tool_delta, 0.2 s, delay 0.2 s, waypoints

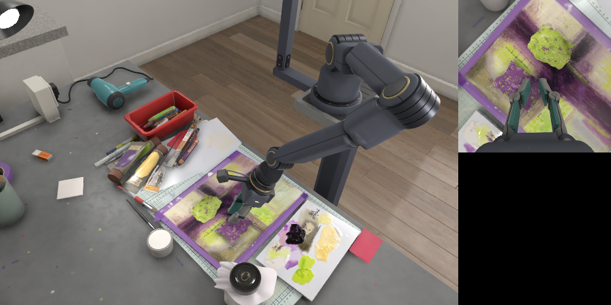R 16 783 557, -44 90 -2, -4 1 100, 24. Camera 1571, 0 71 71, 100 0 0

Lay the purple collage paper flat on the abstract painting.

R507500487500499500540
